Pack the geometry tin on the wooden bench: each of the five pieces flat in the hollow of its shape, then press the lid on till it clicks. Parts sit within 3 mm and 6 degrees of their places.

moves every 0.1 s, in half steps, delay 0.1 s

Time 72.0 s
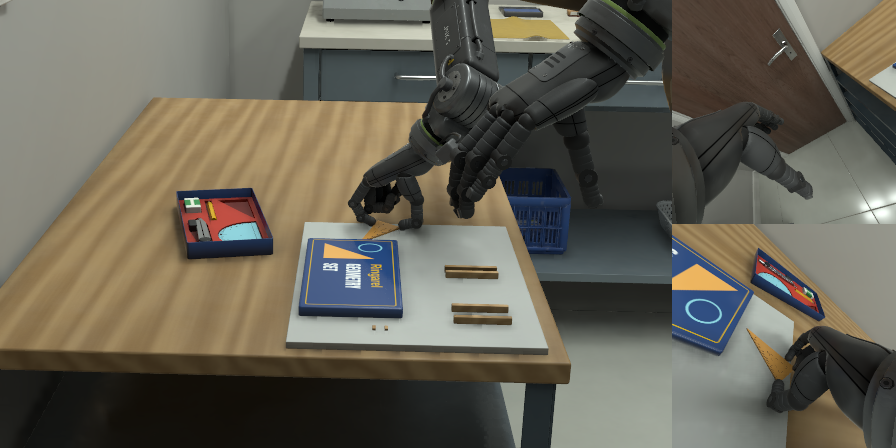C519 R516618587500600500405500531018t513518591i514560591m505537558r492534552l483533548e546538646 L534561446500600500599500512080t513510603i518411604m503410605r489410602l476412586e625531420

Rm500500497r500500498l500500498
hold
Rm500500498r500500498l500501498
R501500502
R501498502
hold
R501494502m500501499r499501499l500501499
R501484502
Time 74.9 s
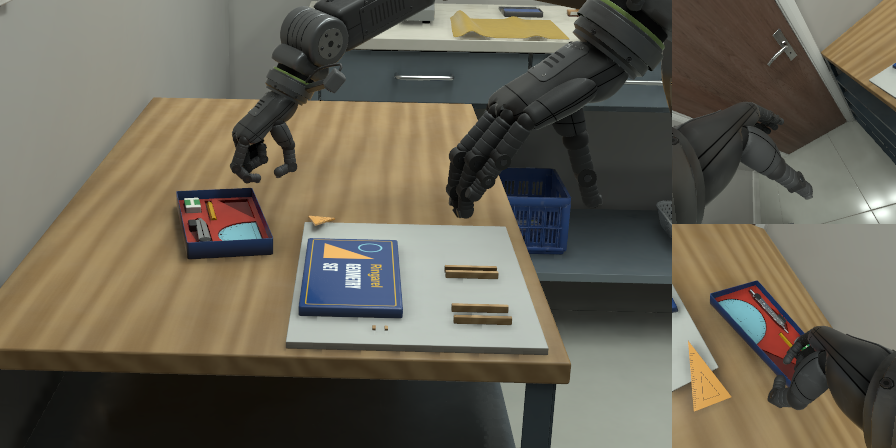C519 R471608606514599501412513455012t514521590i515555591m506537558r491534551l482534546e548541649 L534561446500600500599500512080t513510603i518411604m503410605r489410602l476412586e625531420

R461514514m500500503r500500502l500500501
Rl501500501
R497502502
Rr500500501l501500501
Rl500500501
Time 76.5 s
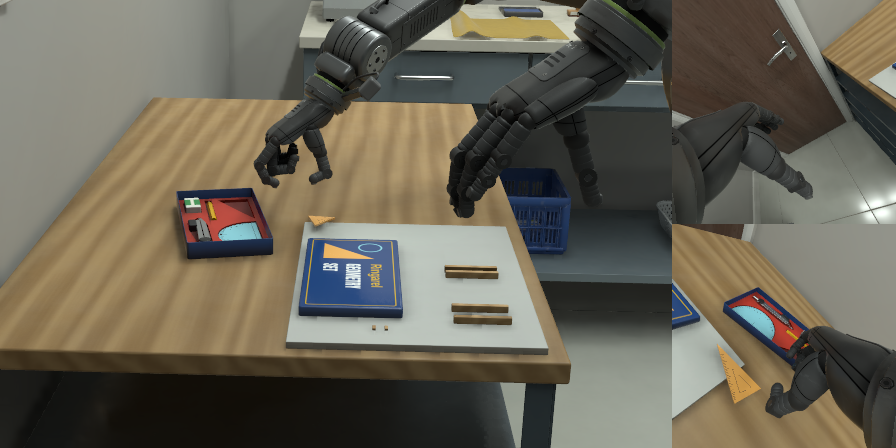C519 R490610601503599485402500479026t513513590i513566591m505537562r491534555l482533550e563542663 L534560446500600500599500512080t513510603i518411604m503410605r489410602l476412586e625531420

R532530489
R514522495497506502500
hold
hold
hold
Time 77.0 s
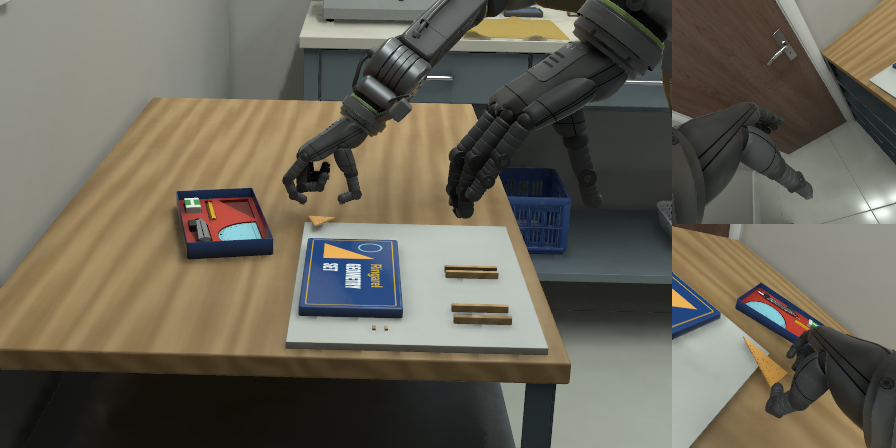C519 R495614598499598482401497488026t513513590i513566591m505537562r491534555l482533550e564545664 L534561446500600500599500512080t513510603i518411604m503410605r489410602l476412586e625531420

hold
R502512499
R502524499497500500500e489502495
R502530499
R500526500
R503518500
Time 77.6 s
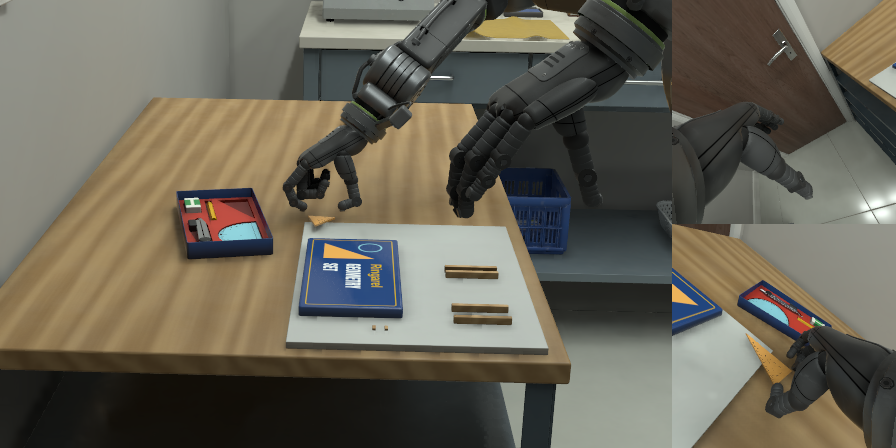C519 R495617598500598481401497488026t513513590i513566591m505537562r491534555l482533550e563545663 L534561446500600500599500512080t513510603i518411604m503410605r489410602l476412586e625531420

hold
hold
hold
hold
Rt501505500i501495500
R502500499
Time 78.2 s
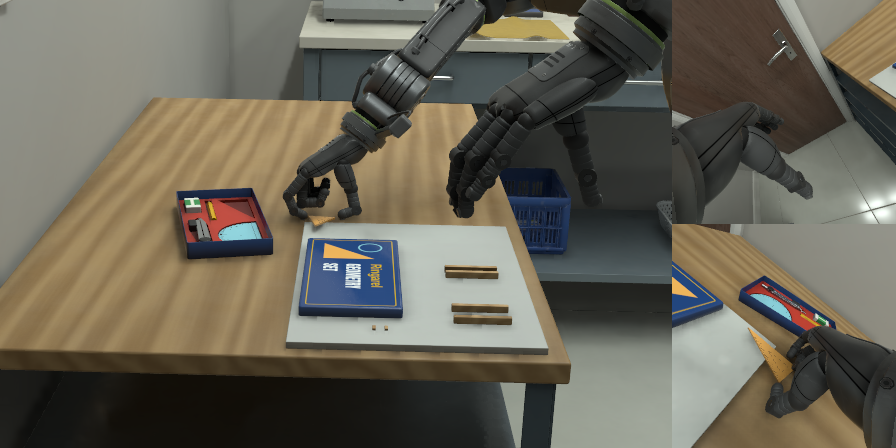C519 R495619598500598480401497488025t513514590i513565591m505537562r491534555l482533550e562546663 L534561446500600500599500512080t513510603i518411604m503410605r489410602l476412586e625531420

hold
Ri500495500
hold
Rt500498500i500499500
Rt500501499i501497499m500500498r500500498l500500498
Rt500502499m500500497l501500498
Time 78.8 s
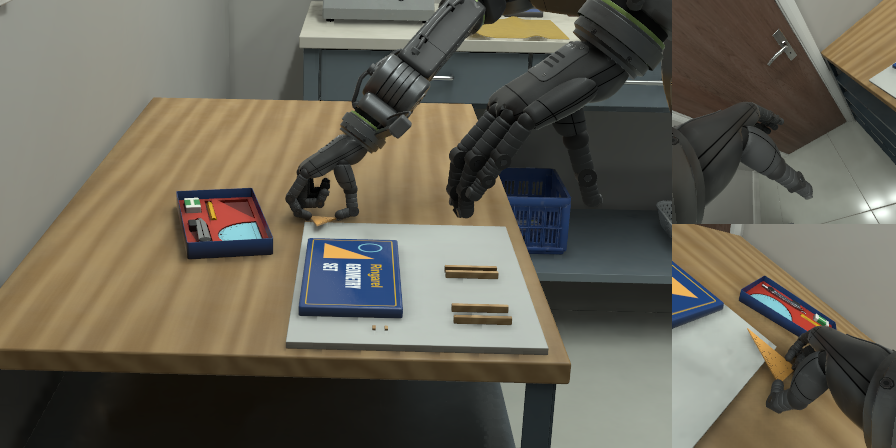C519 R495619598500598480401497488019t514516591i514559591m505537562r491534555l482533550e562546662 L534561446500600500599500512080t513510603i518411604m503410605r489410602l476412586e625531420

Rt500504499i501495499r500500498
Rt500504499m500500497r500500498l501500498
Rm500500497r500500498
Rt500502499i500497499r500500498l500500498
Rm500500498r500501498l500501499
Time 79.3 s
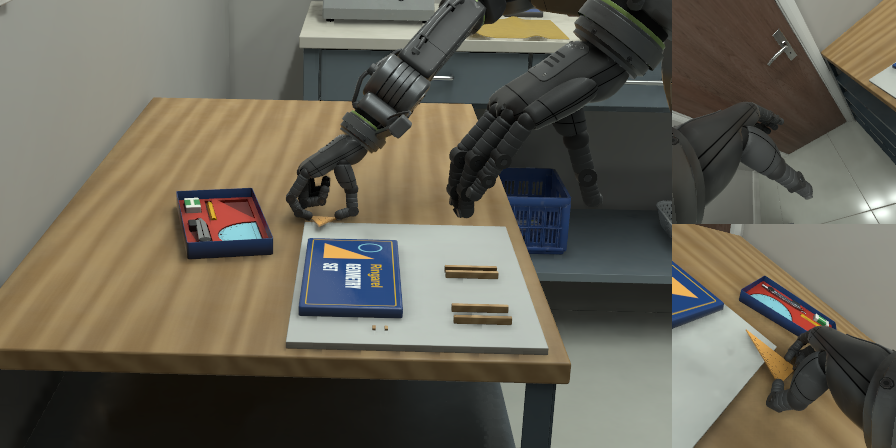C519 R495619598500598480401497488018t514518591i514559591m506537558r492534552l482533547e562546662 L534560446500600500599500512080t513510603i518411604m503410605r489410602l476412586e625531420

hold
hold
R501498502
hold
R501496502
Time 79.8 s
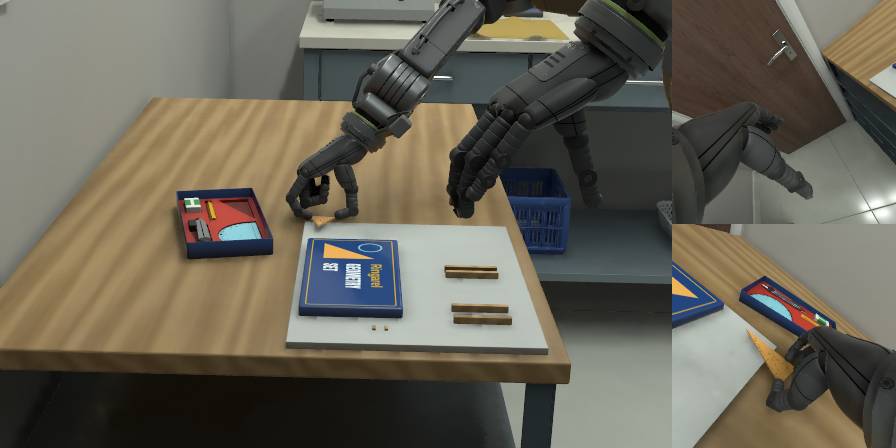C519 R495619598500598480401497488018t514518591i514559591m506537556r492535550l482534546e562546662 L534561446500600500599500512080t513510603i518411604m503410605r489410602l476412586e625531420

R500492500
R502478499
R503464500
R503452500
R503448500
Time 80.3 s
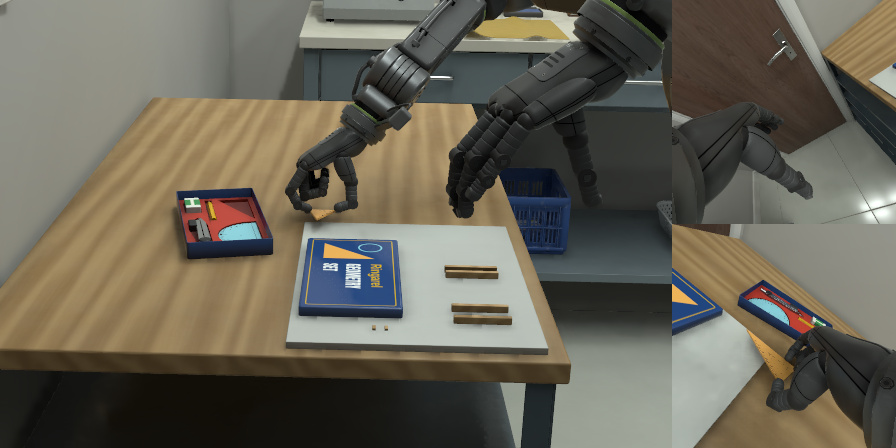C519 R495615598500598480401497488018t514518590i514559591m506537556r492535550l482534546e563544663 L534561446500600500599500512080t513510603i518411604m503410605r489410602l476412586e625531420

R501460502
R503476500
R503488500500498500500
hold
R501498502
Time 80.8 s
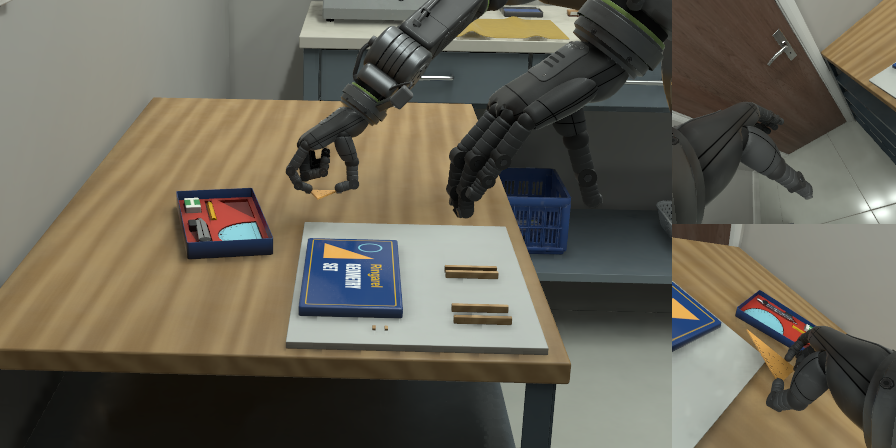C519 R495610598500598480401497487018t514518590i514559591m506537556r492535550l482534546e565543664 L534561446500600500599500512080t513510603i518411604m503410605r489410602l476412586e625531420

hold
hold
R485498506503492498500
R464496511506484495500
R435492520511472492500
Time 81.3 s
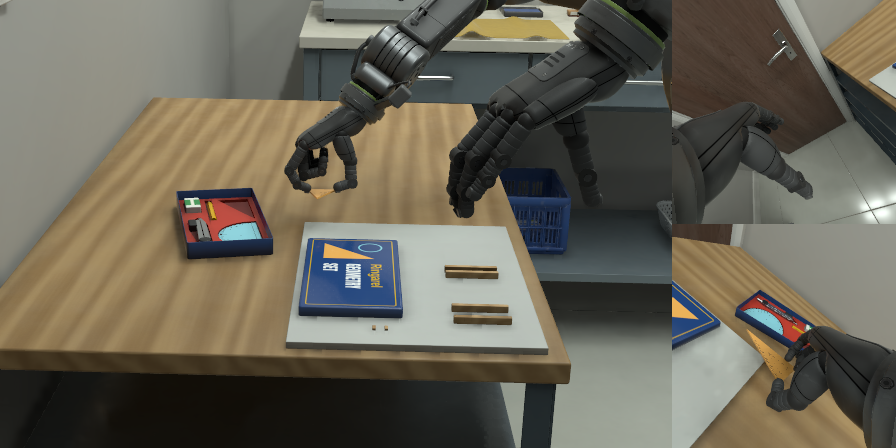C519 R493610599501598482401499484018t514518590i514559591m506537556r492535550l482534546e564542663 L534560446500600500599500512080t513510603i518411604m503410605r489410602l476412586e625531420

R414488527517464490500
R395484531521456492500
R387482535524450492500i500496499m500500501
R390484532523450494500i501495499e425502423
R401488527519454496500t500502499m500500499r500500499l500500499e430514423
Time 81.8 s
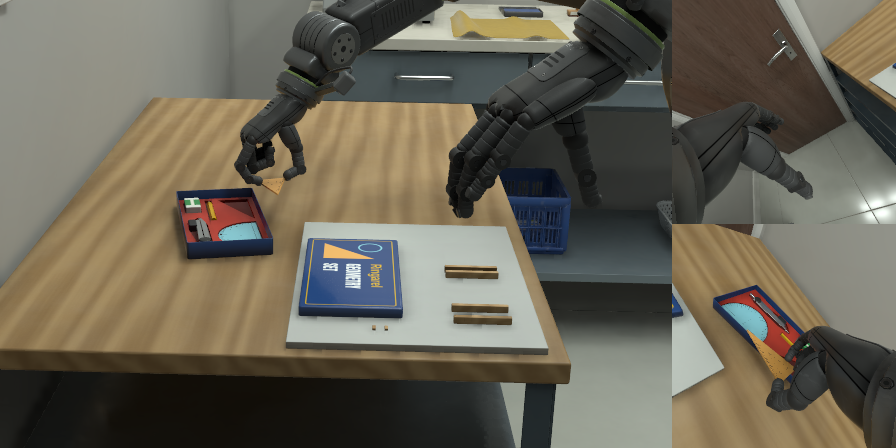C519 R474608605512599498410509458018t514518590i514559592m506537557r492535550l482534546e551539653 L534561446500600500599500512080t513510603i518411604m503410605r489410602l476412586e625531420

R428502520513466498500t499503499i501494498
R455516513510476500500r500500498
R479518508m500500499l500501499
R492512503r500501499
Ri501495498
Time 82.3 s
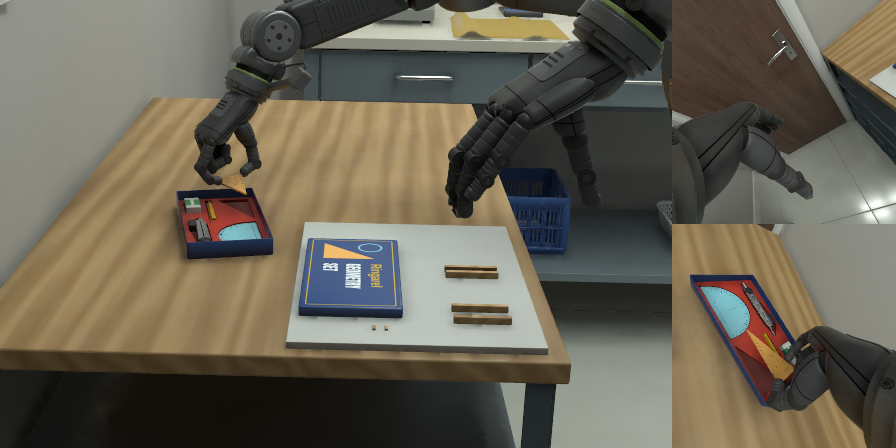C519 R464610608512599506418514444017t514518591i514559592m506537555r492535549l482535544e544543644 L533560446500600500599500512080t513510603i518411604m503410605r489410602l476412586e625531420

Rt500501499i501496498
Rm500500501r500499501l501499501
Rm500500502
Rr500499502
hold
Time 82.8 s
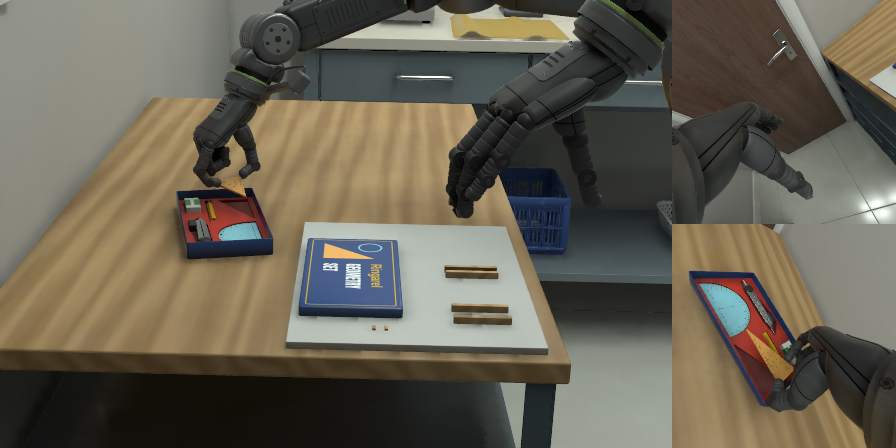C519 R464610608512599507418514444018t514518591i514559592m506537557r492535550l482534545e544543644 L534560446500600500599500512080t513510603i518411604m503410605r489410602l476412586e625531420

hold
R503498500
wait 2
R504514502503502500500
R504528502504502499500
R504536502504502499500
R502534503
R501524502
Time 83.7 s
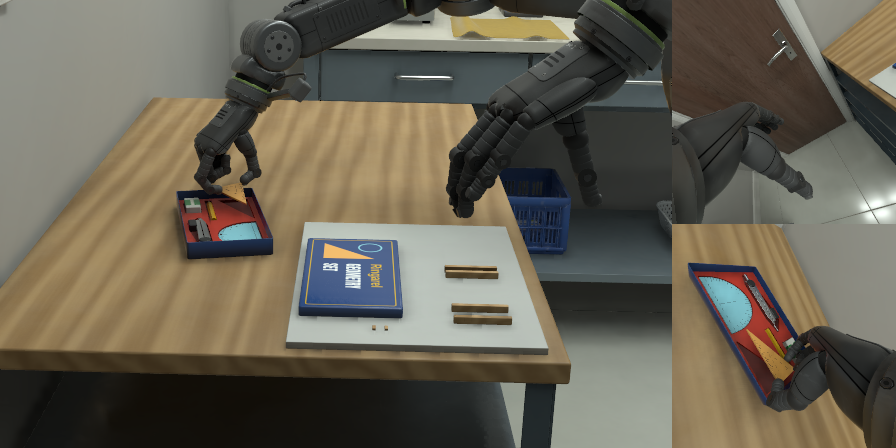C519 R464614609513599508418515445018t514518591i514559592m506537557r492535551l482534545e543545643 L534560446500600500599500512080t513510603i518411604m503410605r489410602l476412586e625531420

R501512502501500502500
hold
hold
hold
Rt500501500i500497499l500500501
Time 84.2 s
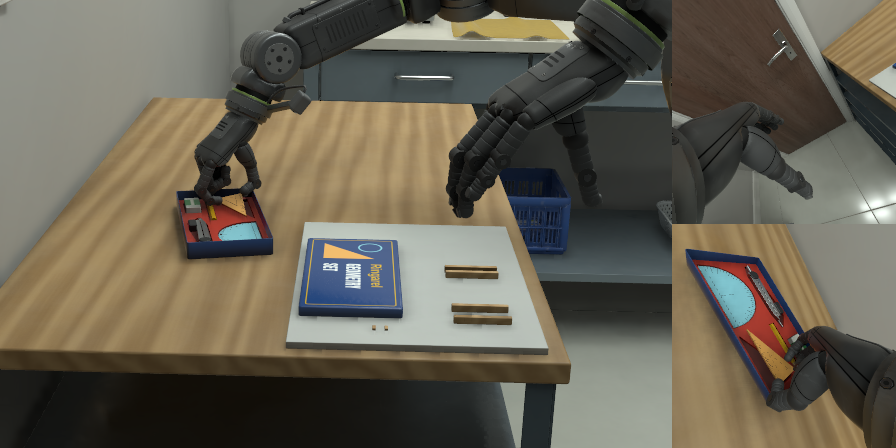C519 R464616609512599509417515446018t514518591i514559592m506537557r492535551l482534545e543545643 L534560446500600500599500512080t513510603i518411604m503410605r489410602l476412586e625531420

Ri500499500l500500501
Rt500499500i500501500l500500499
Rt500498500i500502500l500500499
Rt500497500i500502500
hold
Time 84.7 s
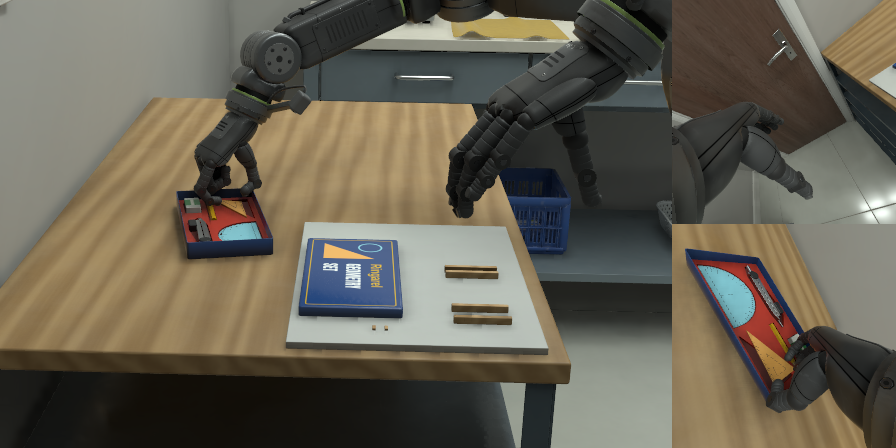C519 R464616609512599509417515446020t514517591i514561592m506537557r492535551l482534545e543545643 L534560446500600500599500512080t513510603i518411604m503410605r489410602l476412586e625531420

R504498499502500499500
R508496494509500489500
R511494487518502480500
R514494482519502479500t499500500
R515496479516502484500t500501500i500501500m500500502r500500501l500500501
